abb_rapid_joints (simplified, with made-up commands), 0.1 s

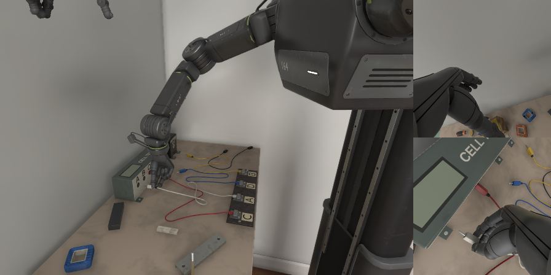R joints 66 45 -113 91 -113 56 -8, 441 -233 52, 21 49 -85, -35 -77 -53, 5, tips 12 29 105, 20 47 106, 5 46 105, -8 34 48, -18 35 44. L joints 135 15 -113 100 94 -68 82, 511 -15 531, 0 0 -100, -100 0 0, 81, tips 13 10 103, 18 -89 104, 3 -90 105, -11 -90 102, -24 -88 86. Torso joints 910. Base. Camera 336 434 487, -9 -92 -37, -100 9 1
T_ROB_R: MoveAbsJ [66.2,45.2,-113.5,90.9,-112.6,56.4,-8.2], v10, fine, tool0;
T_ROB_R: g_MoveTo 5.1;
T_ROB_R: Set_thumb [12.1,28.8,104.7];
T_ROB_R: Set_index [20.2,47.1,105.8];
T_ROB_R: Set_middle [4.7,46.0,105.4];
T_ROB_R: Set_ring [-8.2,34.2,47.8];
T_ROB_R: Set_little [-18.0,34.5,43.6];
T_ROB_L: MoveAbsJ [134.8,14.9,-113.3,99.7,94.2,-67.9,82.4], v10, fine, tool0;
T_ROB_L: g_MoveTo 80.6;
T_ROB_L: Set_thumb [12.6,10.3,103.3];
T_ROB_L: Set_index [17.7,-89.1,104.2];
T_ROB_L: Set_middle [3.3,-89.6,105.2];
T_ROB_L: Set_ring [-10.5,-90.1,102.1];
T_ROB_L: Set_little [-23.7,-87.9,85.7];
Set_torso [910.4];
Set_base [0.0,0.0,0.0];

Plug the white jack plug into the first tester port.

T_ROB_R: MoveAbsJ [65.9,45.2,-113.4,90.3,-112.6,55.5,-8.6], v30, fine, tool0;
T_ROB_R: g_MoveTo 0.0;
T_ROB_R: Set_thumb [14.4,41.5,100.7];
T_ROB_R: Set_index [18.5,39.4,103.0];
T_ROB_R: Set_middle [4.5,40.6,102.9];
T_ROB_R: Set_ring [-8.2,34.4,47.6];
T_ROB_R: Set_little [-17.8,34.5,43.6];
Set_base [-0.1,0.1,0.0];
